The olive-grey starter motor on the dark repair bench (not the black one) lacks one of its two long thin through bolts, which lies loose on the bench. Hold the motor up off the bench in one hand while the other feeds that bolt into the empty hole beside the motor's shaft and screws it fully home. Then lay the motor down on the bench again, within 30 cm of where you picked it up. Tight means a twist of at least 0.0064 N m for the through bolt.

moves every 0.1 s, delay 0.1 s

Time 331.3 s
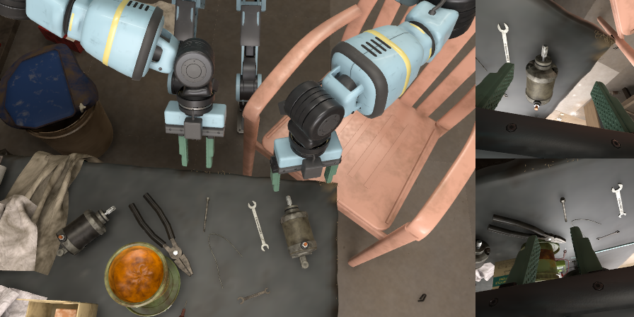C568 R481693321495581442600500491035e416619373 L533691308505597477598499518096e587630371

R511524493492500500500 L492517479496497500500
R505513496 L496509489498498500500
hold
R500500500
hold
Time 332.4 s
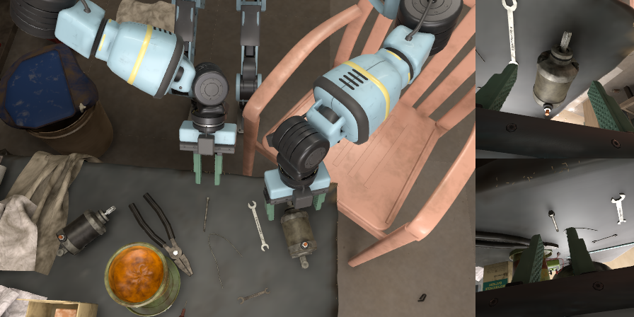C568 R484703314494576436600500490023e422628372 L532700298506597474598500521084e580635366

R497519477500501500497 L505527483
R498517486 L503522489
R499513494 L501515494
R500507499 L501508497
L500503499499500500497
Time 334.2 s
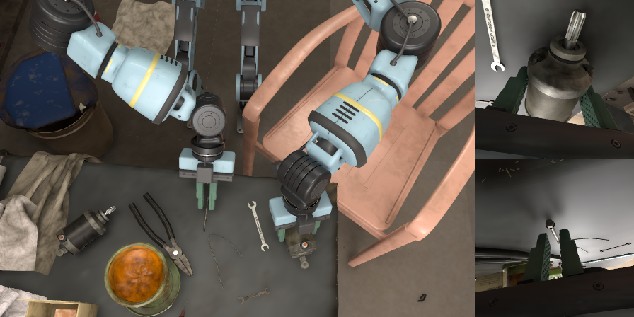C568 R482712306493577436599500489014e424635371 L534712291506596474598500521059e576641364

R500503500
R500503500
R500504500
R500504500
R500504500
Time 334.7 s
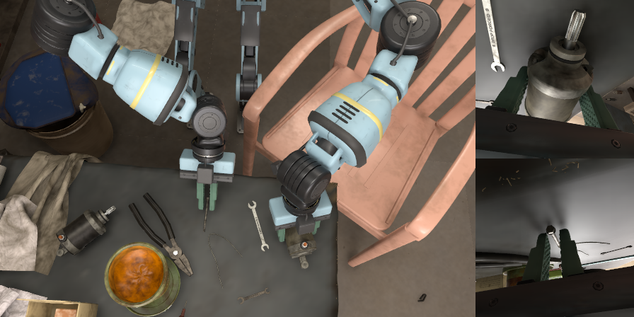C568 R482713306493576436599500489014e425636371 L534712291506596474598500521059e576641364

R500500500 L500500500
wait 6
R500500500500500500486
hold
hold
hold
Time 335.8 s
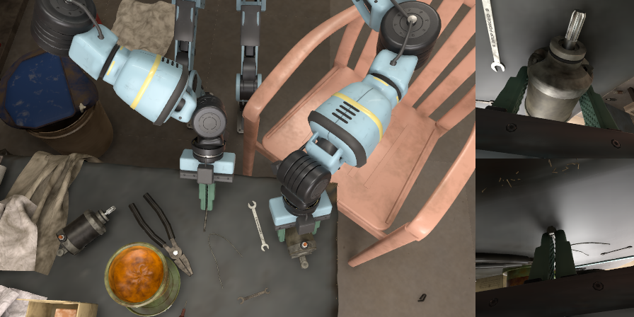C568 R483713306493577436599500489003e425636371 L534712291506596474598500521059e576641364

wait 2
R500495500 L500493503
R500489500 L500485507
R499479501501501499500 L497473511500499503500
R498470504503501498500 L492464515502497506500
R497464507507501495500 L482468515505495512500
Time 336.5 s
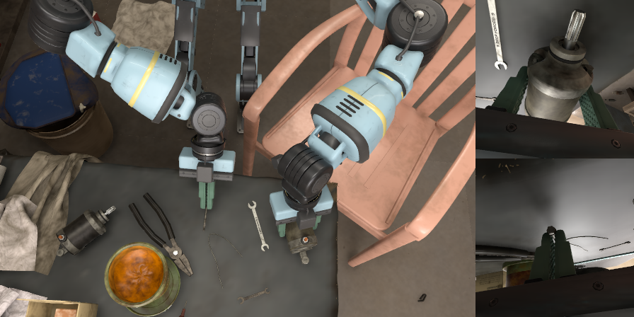C568 R482709306493577437599499489003e424633371 L534707294505597475598501522059e579639365

R497462509511501492500 L473477513507493518500
R496461511514501490500 L468485511509492521500
R496461513515501489500 L467485510509491523500
R495461514516501489500 L466485511509491523500
R495461514516501489500 L467485511509491523500
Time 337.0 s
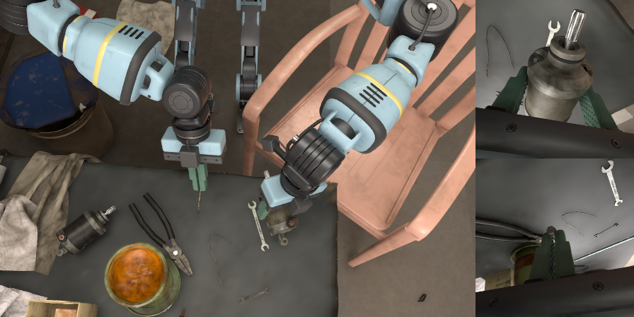C568 R481688311505588454598487486003e412623373 L520696301475596487589528536059e582639367

R495461514516502488500 L466484510509491523500
R496460515516502488500 L466484509509491523500e503511502
R496460515516501489500 L467483510509491523500e504511502
R496459514516501489500 L467483510509491523500e504515503
R496460514516501488500 L468483509509491523500e504516503
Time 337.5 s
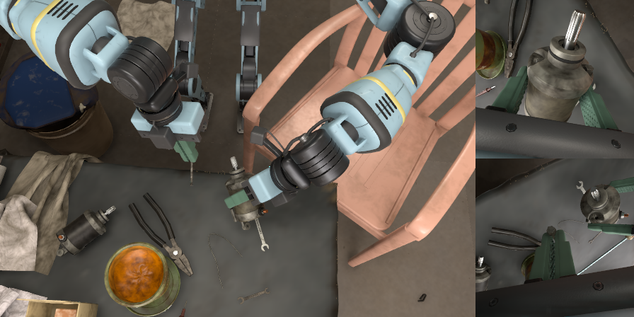C568 R478667319525595481593471477003e403619375 L502689306439579495564553557059e584645368

R496460513516502489500 L468482508509491523500
R497468511514501490500 L470483509509491522500
R501476508511501492500 L473484508509492521500
R504492502508501495500 L480488506507494516500
R507504496504500497500 L487491504504496510500
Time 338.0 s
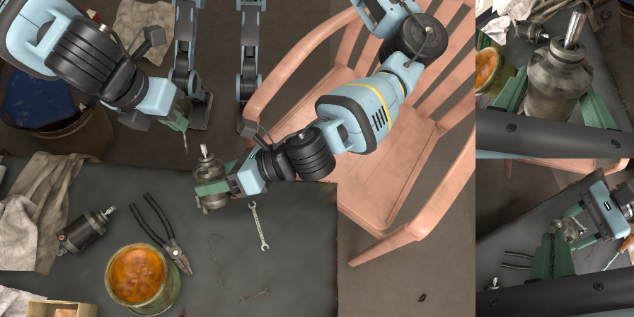C568 R477647325544590506585461465003e402618376 L484680311412547494526560575059e585657370

R507513492502500499500 L494494501
R507515492
R505512494 L500498501499500501500
R504507496
hold
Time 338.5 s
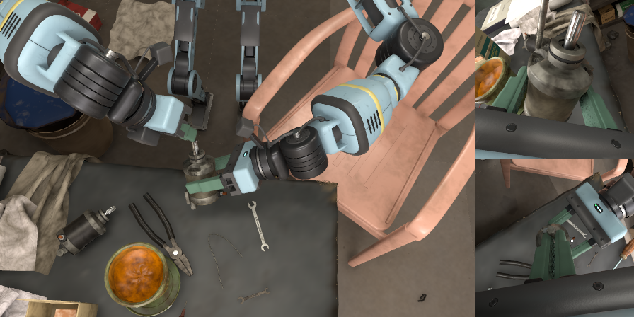C568 R480653322545589509585461464003e407621374 L481679311409541492521560577059e585658370

hold
hold
hold
R496503499499500499500
R492505497
R494504498
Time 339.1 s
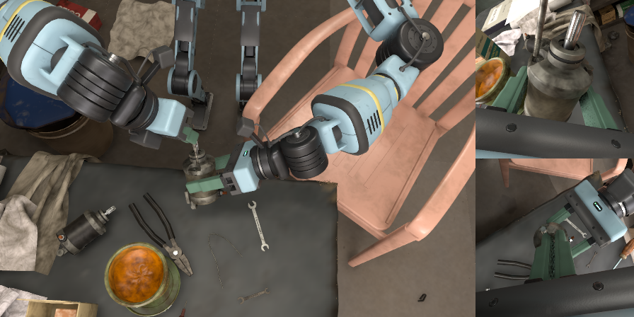C568 R480654321546589508584460464003e406622374 L481679311409541492521560577059e585658370

hold
L501498500
hold
hold
R500500500
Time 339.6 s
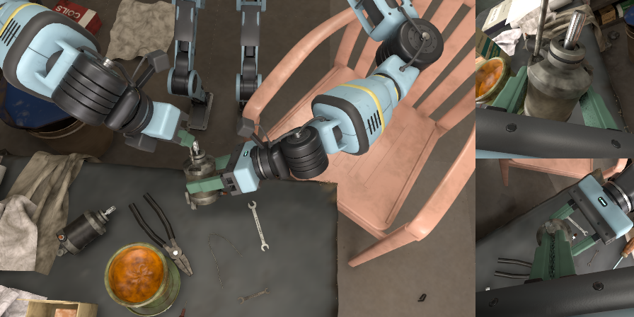C568 R479655321546588508584459464003e405623374 L481679311409541492521560577059e585658370

R500501499
R501502498
R501503498
R501504497
R500504497
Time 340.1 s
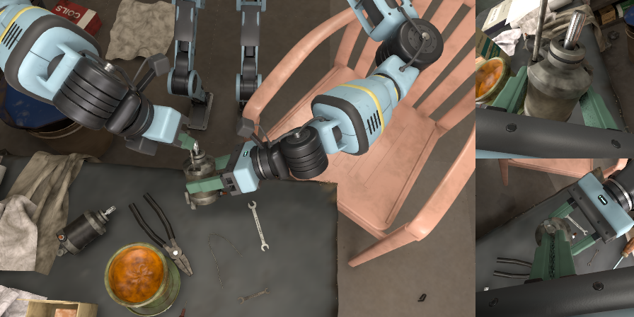C568 R479656320546588508584459464003e406623374 L481679311409541492521560577059e585658370

R500504497
R501504497
R501504497
R501504497
R500504497
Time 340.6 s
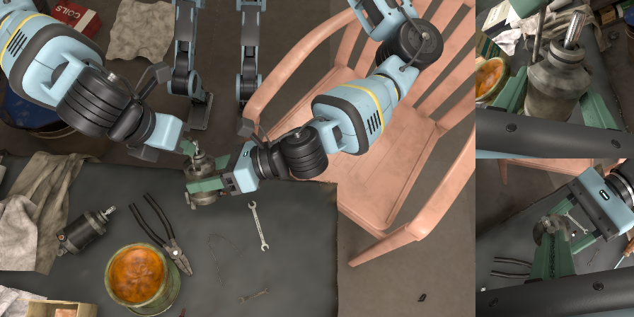C568 R479659317546588508584459464003e408625373 L481679311409541492521560577059e585658370

R500504497
R501504497
R501503497
R501503497
R500504497
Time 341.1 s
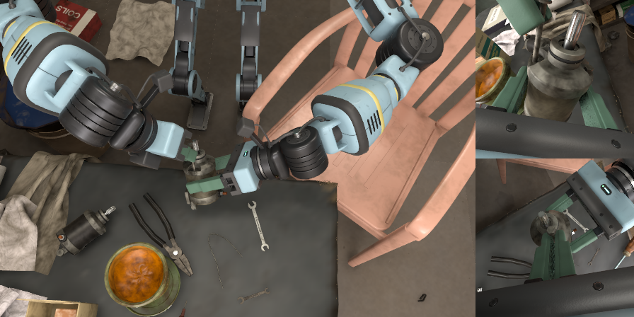C568 R480661316546588508584459464003e410626372 L481679311409541492521560577059e585658370

R500504497
R500504497
R501504497
R501504497
R501504497
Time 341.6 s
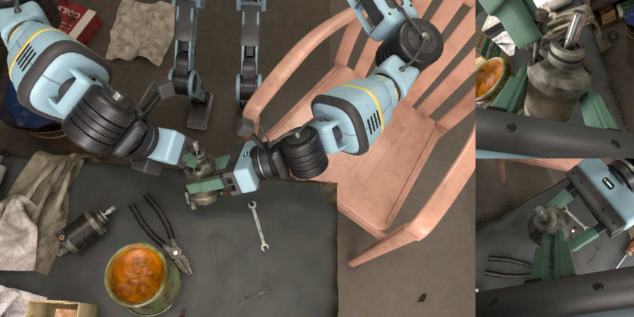C568 R480663314546588508584459464003e412628372 L481679311409541492521560577059e585658370

R500503497
R500502499
R500500500
hold
hold
hold
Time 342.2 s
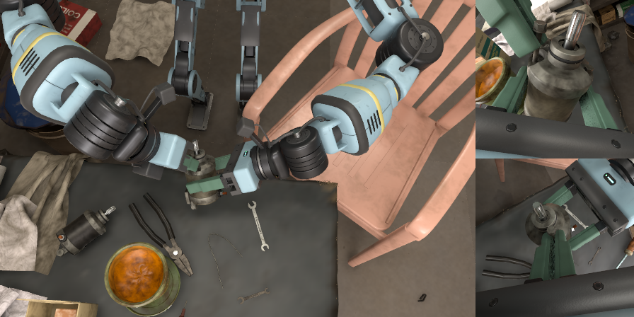C568 R480665313546588508584459464003e413628372 L481679311409541492521560577059e585658370

R500500500500499500519
R500499501
hold
hold
R500499500500501499503
R499499501502501497500
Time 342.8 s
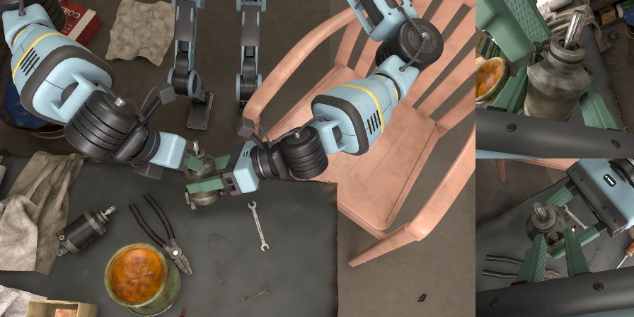C568 R480664313546588509584459465025e413628372 L481679311409541492521560577059e585658370

R498500501504502494508
R496499501508504488500e488508500
R494499502511506483509e481515500
R493498502512507481500
R493498502513507480509
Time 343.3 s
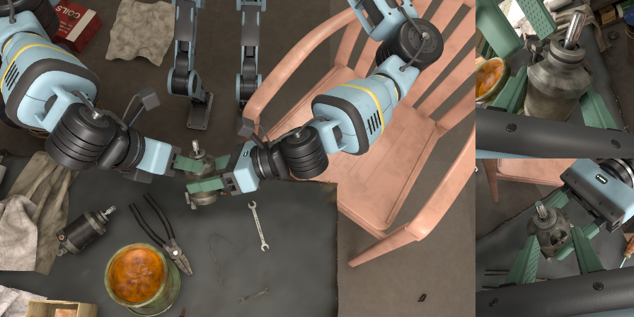C568 R478664314564575515572449453042e405635372 L481679311409541492521560577059e585659370

R494497502512507479500
R495499502511507478507
R497501505510508478500
R499504506508508477508
R500505507506508477500
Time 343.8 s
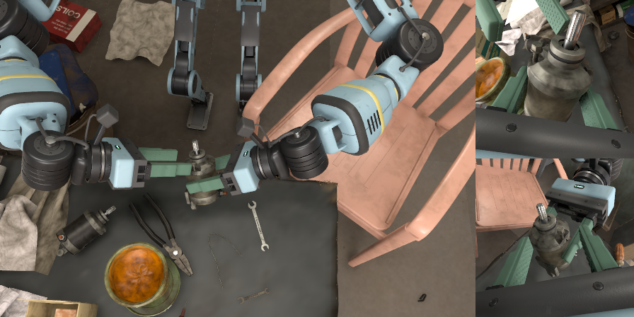C568 R475664315590541516540438433065e392652376 L481679311409541492521560577059e585658370

R501505508506509477506
R502504508506509477500
R504504507505509477500
R511502505504510478500
R517502504503511480500
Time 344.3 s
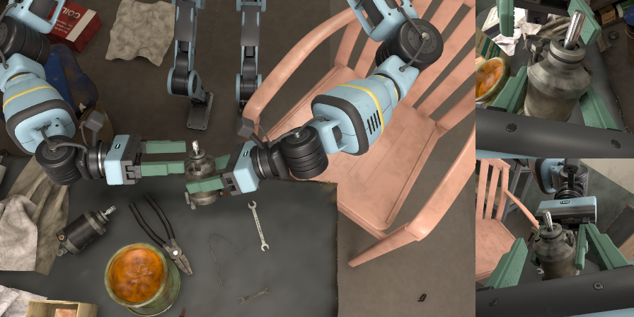C568 R476666318600502504505435424072e385671383 L481679311409541492521560577059e585658370

R516500503501508485500e509528513
R511500503500505491500
R506499501500503495500
hold
hold
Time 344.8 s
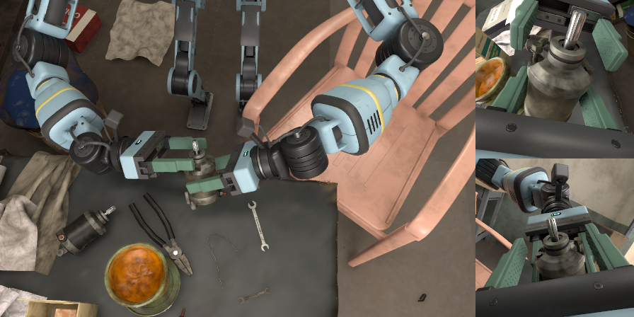C568 R483667319597479490479439423072e388684389 L481679311409541492521560577059e585658370

hold
R521498497
R539496494
R533499499
R508505505
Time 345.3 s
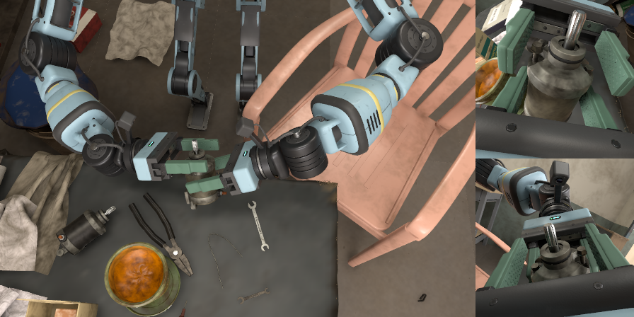C568 R491666318597478490479440423072e395684387 L481679311409541492521560577059e585658370

R477510508 L499498501
R459511506
R467506500
R489497495
R521491494e513491489
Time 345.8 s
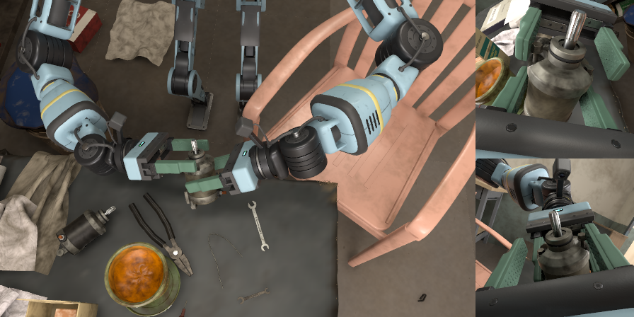C568 R482669319597478490479439423072e390686390 L481679311409541492521560577059e585658370

R541489496 L501498501
R533495501
R508504506
R477509508
R459510506 L500497499
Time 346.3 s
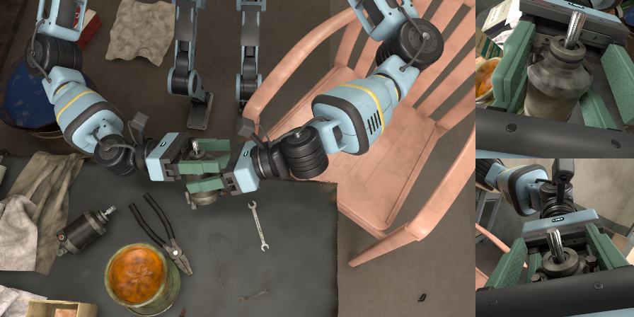C568 R494667318597478490479439423073e396684386 L481679312409541493521560577059e585658370

R467505500
R489497495
R520491493
R541489496
R533495502
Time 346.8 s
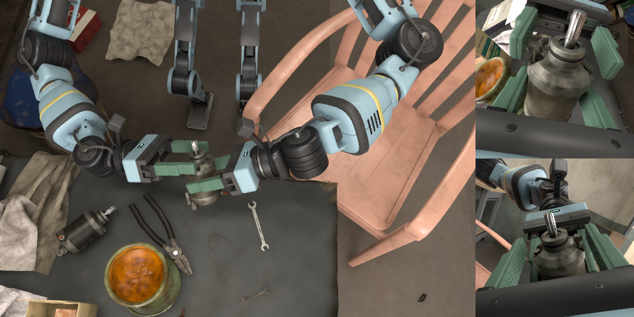C568 R488667318597478491479439423072e395684387 L481679311409541492521560577059e584658370

R508503506
R477510507
R459511506e470503514
R467506501
R489497495
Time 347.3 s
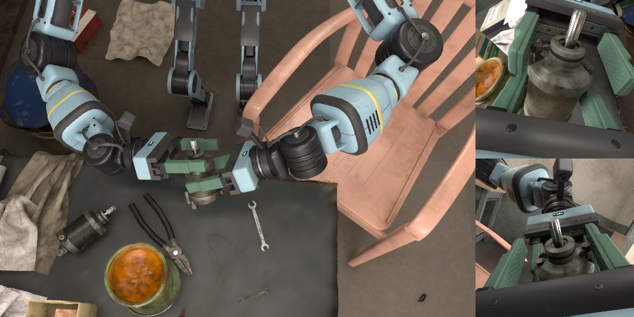C568 R485669320597478490479439423073e391686389 L481680312409542493521560577059e584658370

R521490493
R541489495
R533496502
R508503507
R477509508
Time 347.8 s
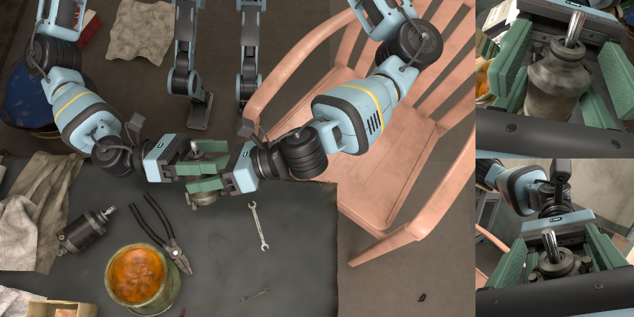C568 R494666318597478491479439423072e397684386 L481679311409541492521560577059e584658370

R459511506
R467506500
R489497495
R520491493
R541489496
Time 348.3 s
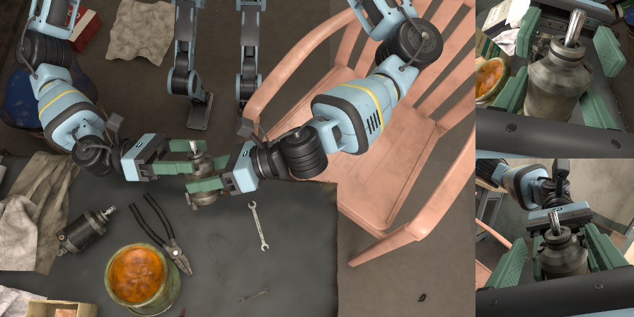C568 R482669319597478490479439423072e390685390 L481679311409541492521560577059e585658370

R533495502e517496491
R508503506
R476509507
R459511506 L500498500
R467506500
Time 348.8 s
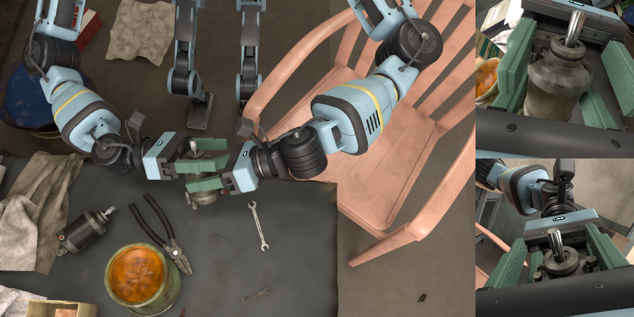C568 R490668319597478490479439423073e394685388 L481680312409542493521560577059e584658370

R489497495
R520490493
R541489496
R533495502
R508503506
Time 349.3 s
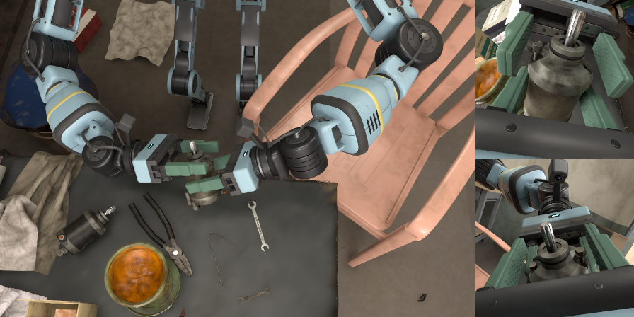C568 R491667317597478491479439423072e395684387 L481679311409541492521560577059e584658370

R477510508
R459511506
R467505500e479499508
R490497495
R521491493
